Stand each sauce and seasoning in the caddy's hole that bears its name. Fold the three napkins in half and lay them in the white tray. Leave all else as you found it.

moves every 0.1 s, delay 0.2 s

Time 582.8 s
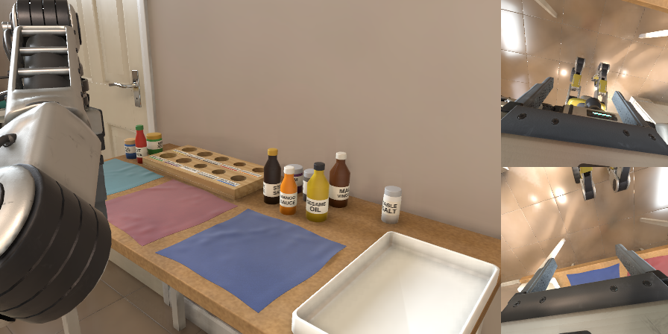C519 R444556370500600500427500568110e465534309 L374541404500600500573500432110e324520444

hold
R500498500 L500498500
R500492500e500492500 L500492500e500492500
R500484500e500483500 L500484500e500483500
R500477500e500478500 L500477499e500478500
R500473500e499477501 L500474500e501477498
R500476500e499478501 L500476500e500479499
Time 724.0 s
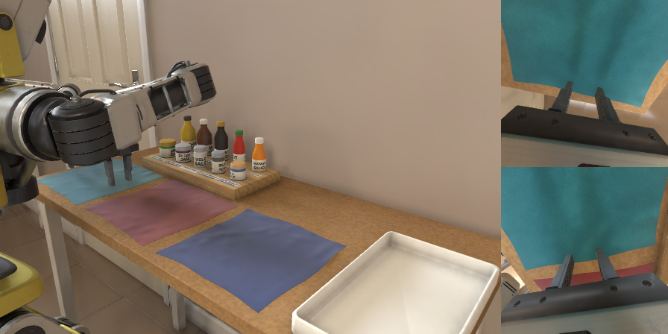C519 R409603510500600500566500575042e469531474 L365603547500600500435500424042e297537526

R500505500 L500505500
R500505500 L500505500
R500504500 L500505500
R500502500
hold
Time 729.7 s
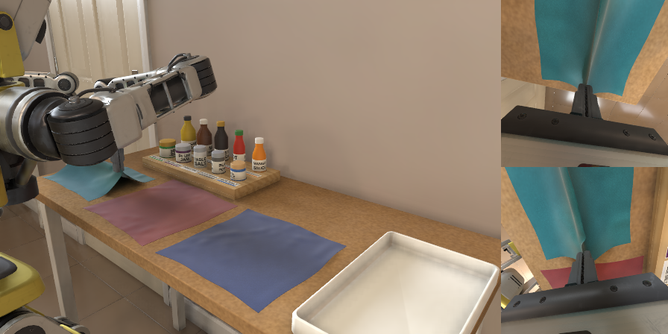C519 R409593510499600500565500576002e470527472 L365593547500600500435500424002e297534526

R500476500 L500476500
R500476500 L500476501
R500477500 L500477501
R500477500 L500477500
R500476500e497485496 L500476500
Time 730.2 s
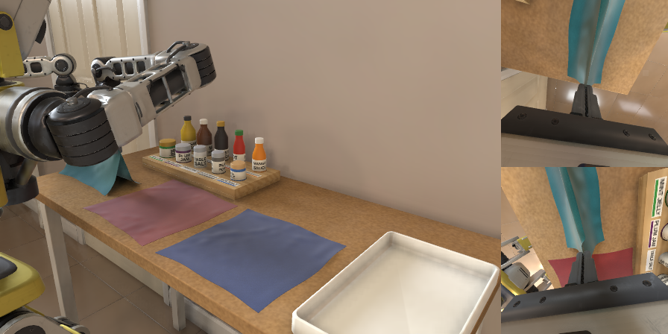C519 R409581510499600500565500576002e470520471 L365581547500600500435500424002e297531525

R500476500500500499500 L500477500
R500478500 L500478500
R500482500 L500482500
R500486500 L500486500e501492499
R500493499 L500493500
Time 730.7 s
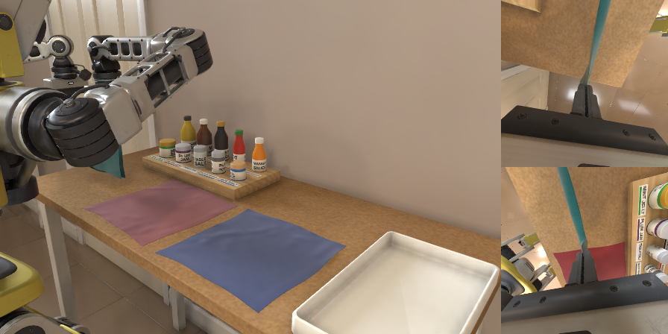C519 R409567510500600500565500576002e468513469 L365567547500600500435500424002e298527525

hold
hold
hold
hold
hold
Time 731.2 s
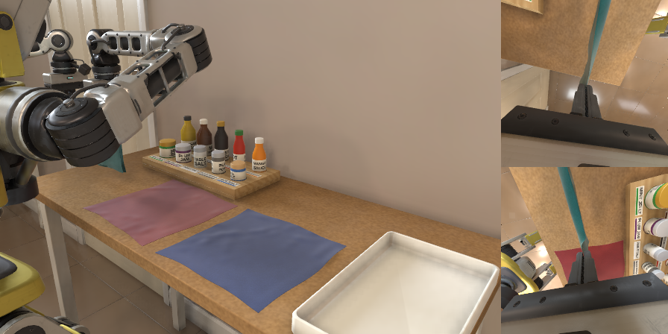C519 R409564510500600500565500576002e468512468 L365564547500600500435500424002e298525525

hold
hold
hold
hold
hold
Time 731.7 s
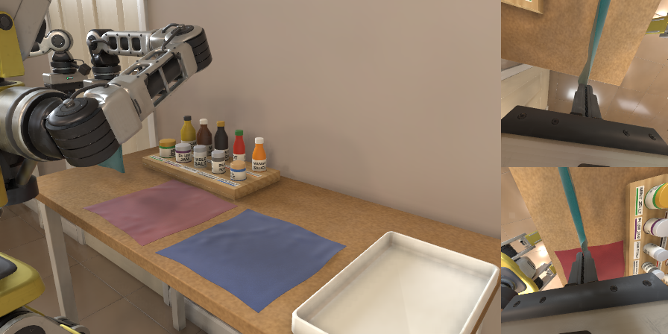C519 R409564510500600500565500576002e468512468 L365564547500600500435500424002e298525525

hold
hold
B499500499
B499500495
B498500489
B497500483
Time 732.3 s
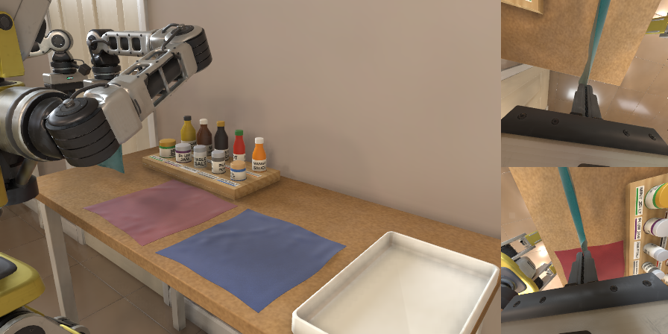C519 R409564510500600500565500576002e468512468 L365564547500600500435500424002e298525525

L500499500 B497500477
B496500471
R501500500 L501500500 B495500465
B493500460
B493500454
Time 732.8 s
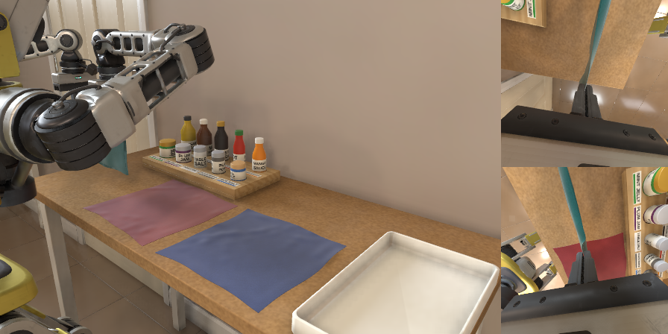C519 R415564506500600500571500571002e470512460 L374564547500600500430500429002e305525529

L500500500500501500500 B492501449
B492501445
B491500440
B490500436
L501500500 B489501432
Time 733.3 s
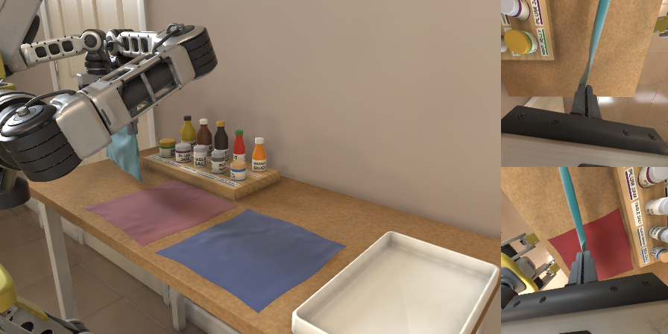C519 R425564497500600500581500559002e473512440 L391564543500600500419500442002e323525538

B489501429
R500500500 B489501426
B489501423
B488501420
B487501418
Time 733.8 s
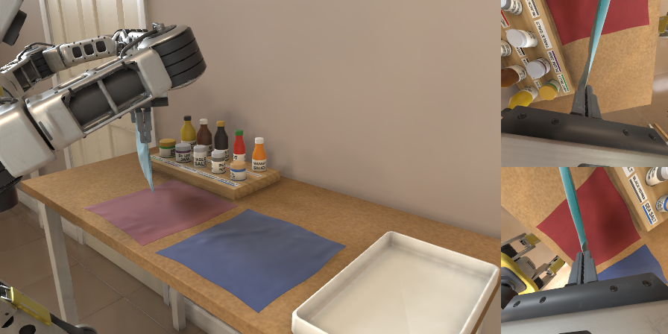C519 R440564475500600500594500533002e470512410 L421564530500600500406500467002e352525544

R500500499 B487501417
B487501417
B487501416
B488501416
B488501416
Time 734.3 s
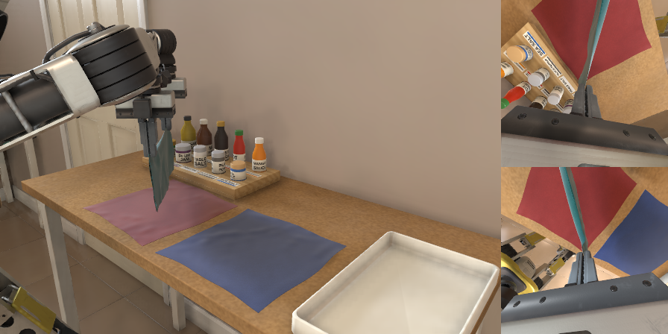C519 R448564448500600500600500502002e457512377 L447564506500600500400500498002e386525541

B487501417
B487501419
B488501420
L500500500 B489501422
B489500425
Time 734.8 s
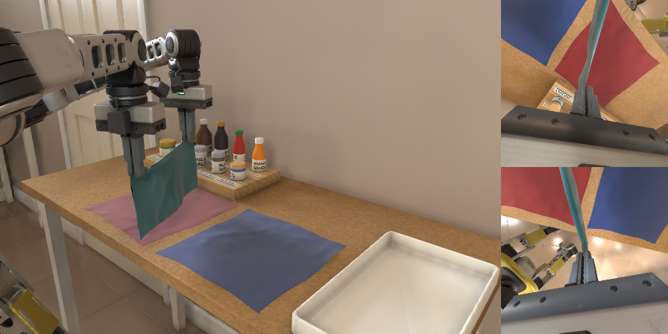C519 R448564420500600500596500471002e433512349 L465564475500600500405500530002e418525527

B489500428
B489501431
B490501435
B491501439
B491500443
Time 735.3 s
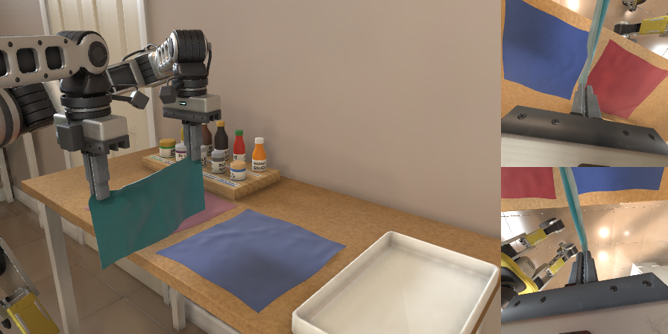C519 R440564395500600500583500445002e406512332 L471564443500600500417500556002e441525507

B492500448
L500500501 B493500453
R501500501 B494500458
B494500464
B495500470
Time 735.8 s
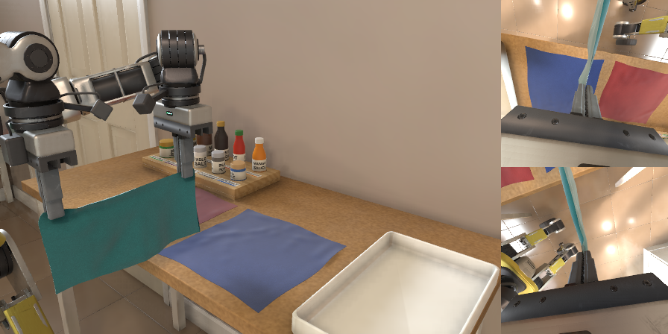C519 R430564379500600500570500429002e383512325 L471564420500600500430500572002e455525488

B496500475
L500500501 B497500481
B498500487
B499500493
B503500498
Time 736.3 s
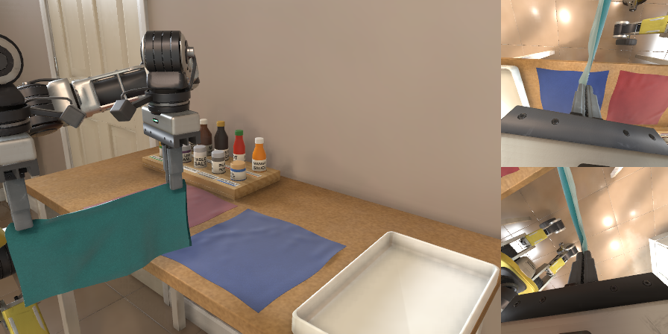C519 R423564372500600500562500421002e371512323 L468564408500600500439500579002e460525478

B512500501
B524500501
L502501499 B536500501
B546500501
B554501501
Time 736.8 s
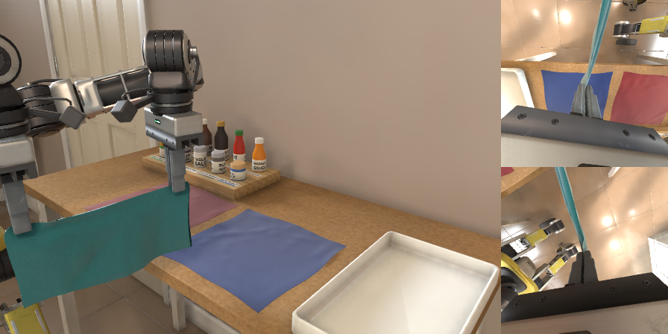C519 R426564369500600500561499421002e373512320 L471564404500600499440500580002e464525474

B559501501
B562500501
R500500500 B563500502
B560500502
B555500501
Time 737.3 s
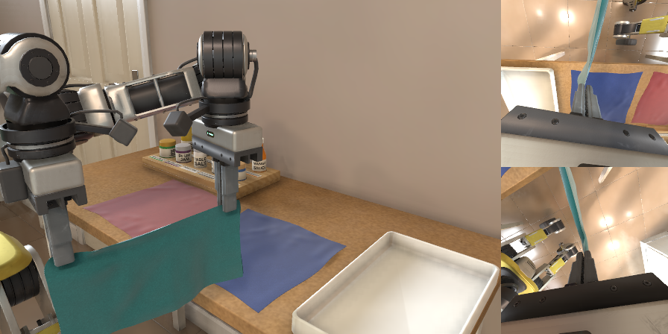C519 R449564349500600500561500421002e396512300 L495564385500600500439500579002e486525455

B548500501
B539500501
B528500501
B516500500
B506500502
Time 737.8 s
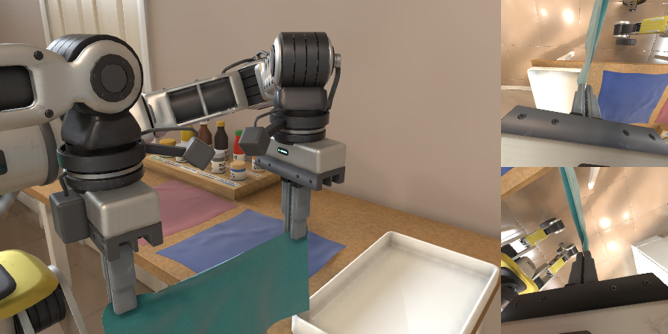C519 R472564331500600500562500421002e419512282 L517564366500600500439500579002e508525436

B502500508
B505500519
B510500530
L501501501 B514500540
B517501550
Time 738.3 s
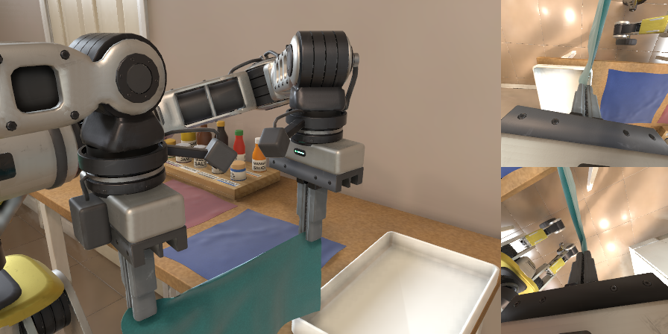C519 R475564329500600500563500422002e425512279 L520564366500600500437500578002e510525436

R500500501 L500500501500499500500 B520501558
B522501565
B524501571
L500500501 B525502575
R500500501 B525502577
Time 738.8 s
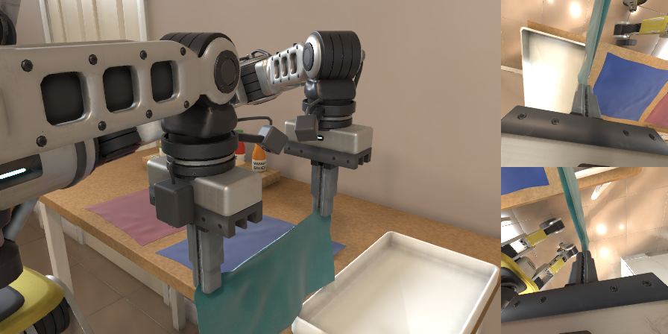C519 R492564341500600500578500437002e452512281 L527564386500600500422500563002e503525452

B525502577
R500500500 B525502577
B525502574
B523502570
B521501565
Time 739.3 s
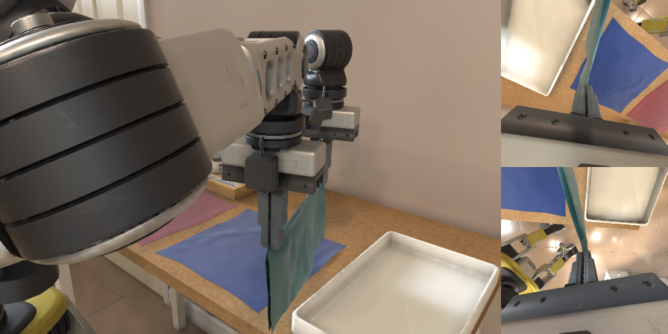C519 R509564363500600500593500462002e488512294 L530564416500600500407500537002e488525473

B519501558
B516501549
B513500540
L500499499 B510500530
B506500519
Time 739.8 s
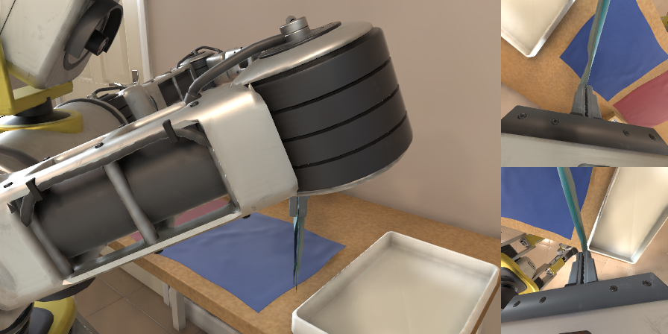C519 R518564384500600500599500485002e514512312 L526564441500600500401500514002e471525485

R500500499 B502500508
L500500499
hold
hold
hold
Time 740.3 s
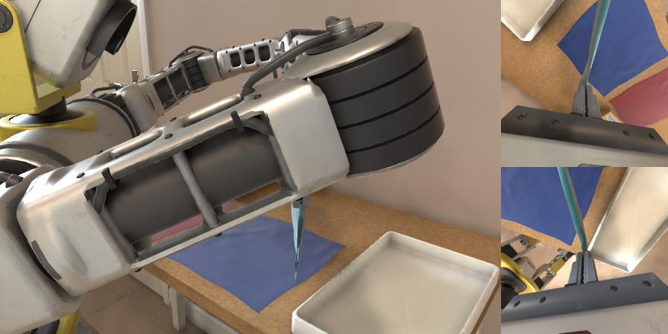C519 R519564389500600500600500491002e520512317 L524564446500600500400500508002e467525488

hold
hold
hold
hold
R503500496500501499500 L507500496500502499500
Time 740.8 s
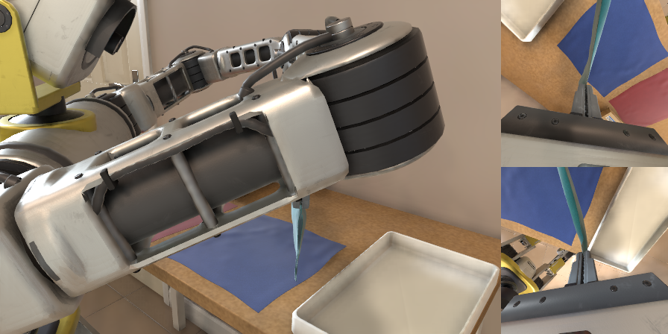C519 R520564389500600500600500491002e520512317 L524564446500600500400500508002e467525487

R506500492500503497500 L515500491500504497500
R511499487499506496500 L523499485500506496500
R513499483499508495500 L529499481499508494500
R515499481499509494500 L534499478499509493500
R516499481498510493500 L536499476499510493500
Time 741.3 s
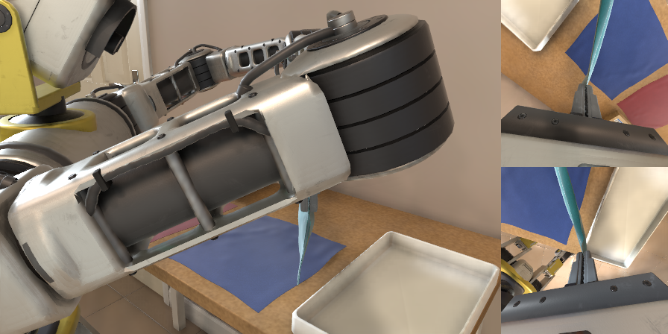C519 R523564385505600499599495485002e520511314 L532564441504600499401504515002e472524485

R517499481498510493500 L536499476498510493500
R517499481498510493500 L535500476498510493500e521496483
R517500482498510494500 L536499475497510493500
R517499482497510494500 L536498475497510493500
R517499483497510493500 L535500475497510493500
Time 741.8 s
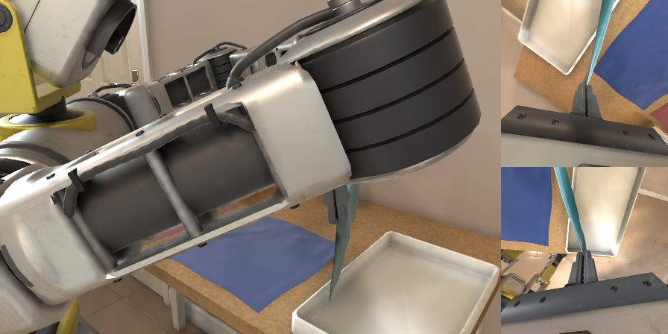C519 R532564374517598494593482467002e519508306 L551564428516599494407517533002e485523476

R516499483497510493500 L535499475497510493500
R517499483497510494500 L535499474497510493500
R518499484496510494500 L535499474497510493500
R518499484496510494500 L534499473496510493500
R517499484496510494500 L534499473496510494500e517503472
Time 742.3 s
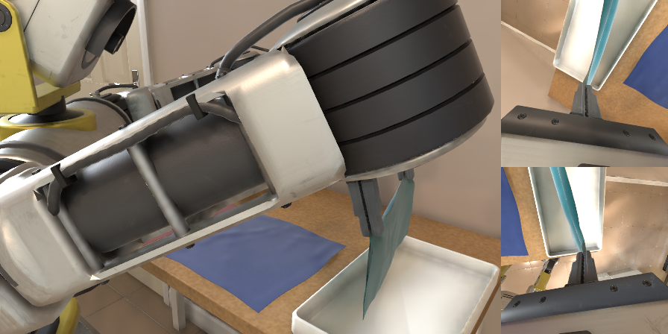C519 R540563366525596486583471453002e517506302 L569563416525596486417528547002e497524464

R518501484496510495500 L533501474496509494500e516504471
R517504486497508496500 L530503476497508495500e516505469
R516507488498505497500 L524507481497505497500
R513511488499503498500 L518511484498503498500
R512514489 L514514488
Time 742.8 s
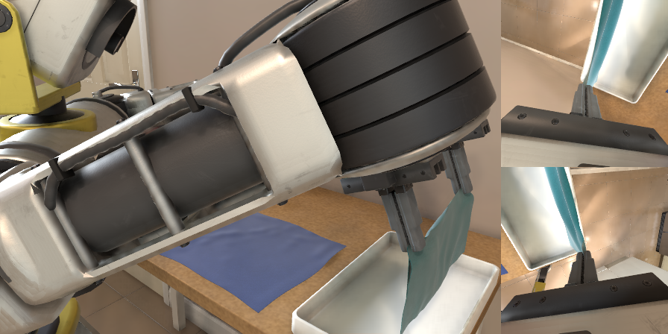C519 R551564357531591473570459441002e517506302 L588564400531591474430540559002e507526448

R510516491 L511515491500500499500
R504516496 L505515496
R498515503 L498515502
R493513507 L493514507
R491512508 L491512509
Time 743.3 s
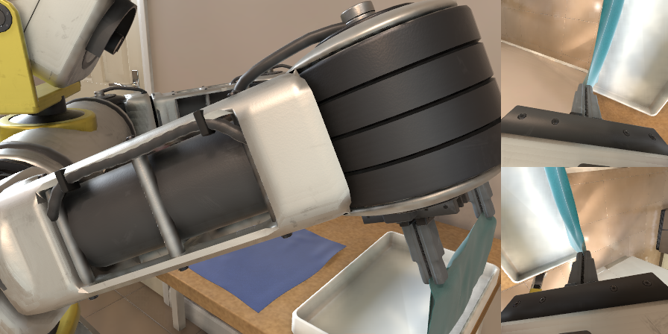C519 R556572352532591472568458440002e519510299 L593572395532591472432542560002e510531439

R490511508 L490511508
R490511508 L490511509
R490511509 L490511509
R490511509 L491511509e493500515
R490510508e501500510 L491511508e492501513
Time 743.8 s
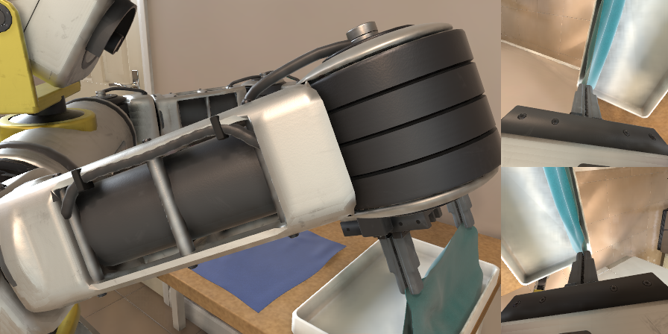C519 R551579357532591472568458440002e520512303 L588579400532591472432542560002e508534448

R491510508 L490510508
R491510509 L490510509
R490512509 L491511509
R490511508 L491511508
R491511508 L490511508
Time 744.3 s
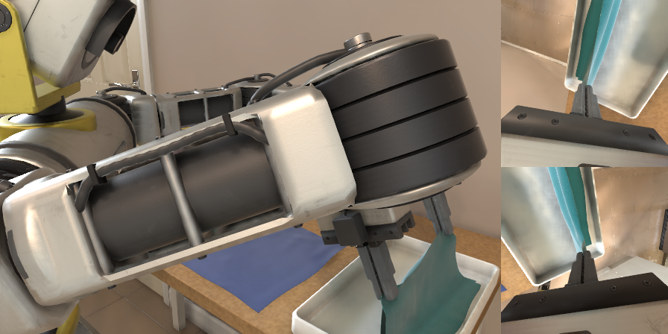C519 R545585362532591472568458440002e521514308 L583585405532591472432542560002e504536456

R491511508 L491511508
R492511507 L492511507
R492511507 L492511507
R492511507 L492511507
R492511507 L493511507
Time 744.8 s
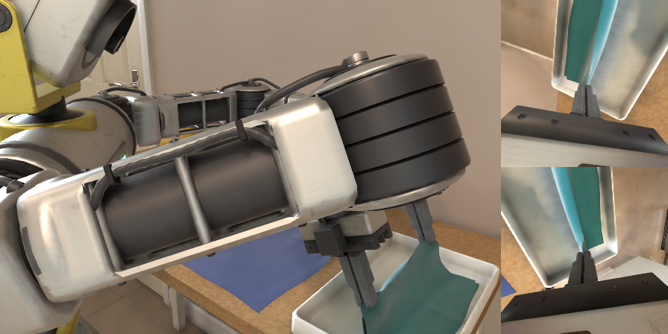C519 R541590366532591472568458440002e522516313 L579590408532591472432542560002e500539462

R493510506 L493511507
R493511506 L493511506
R493511506 L493511506
R493511506 L493511506
R493511506 L493511506
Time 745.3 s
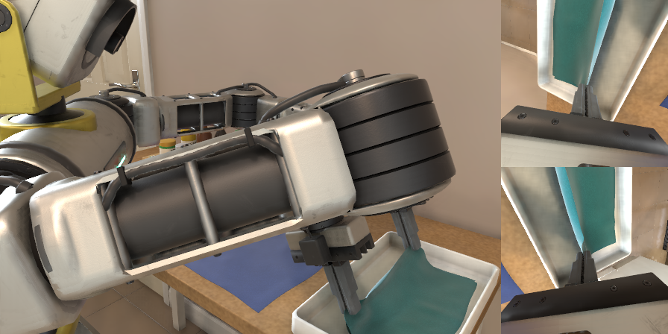C519 R537596369532591472568458440002e523520317 L575596412532591472432542560002e497542467

R493510506 L493510506
R494508505 L494508505
R497505503 L497505503
hold
L500500500
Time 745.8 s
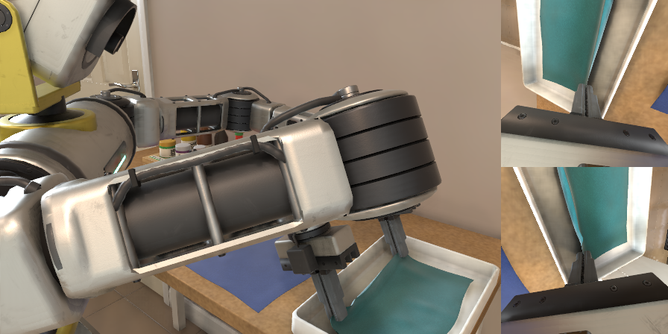C519 R533602373532591472568458440002e523523322 L571602415532591472432542560002e494544470

hold
R500500500500500500518 L500499500500500500518
hold
hold
L500500500
hold
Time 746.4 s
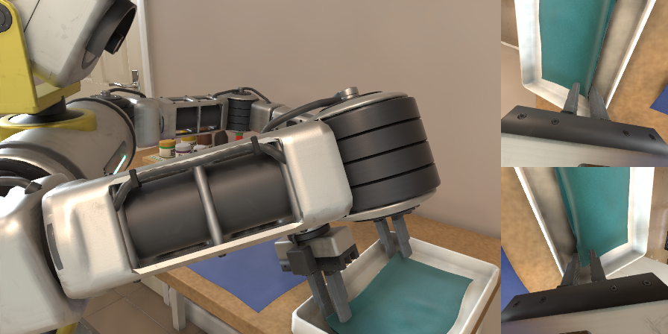C519 R533602373532591472568458440020e523523322 L571602416532591472432542560020e493545471

hold
R498494501 L498495502e500494501
R496489503 L496490503
R495486504 L495486504
R495486505 L495486505
R495485504500500501500 L495485505
R496483503501499502500 L495483504501499502500
